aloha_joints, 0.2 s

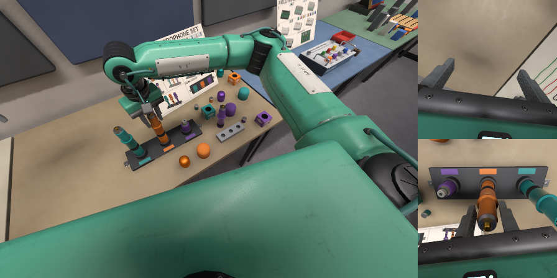R joints 89 9 -85 102 -90 96 -112, 471 77 173, 0 -1 -100, -43 90 -1, 39. L joints 99 80 -75 114 -79 111 -107, 448 460 297, -1 0 -100, -60 80 1, 110. Torso joints 595. Base. Camera 119 -17 569, 48 -15 -86, -30 -95 0
[1.727, 1.403, -1.314, 1.983, -1.371, 1.943, -1.872, 1.00, 1.551, 0.158, -1.477, 1.788, -1.577, 1.669, -1.962, 0.35, 0.595, 0.000, 0.000, 0.000]

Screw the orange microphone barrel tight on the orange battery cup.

[1.727, 1.403, -1.314, 1.983, -1.371, 1.943, -1.872, 1.00, 1.551, 0.157, -1.477, 1.785, -1.577, 1.669, -2.060, 0.35, 0.595, 0.000, 0.000, 0.000]
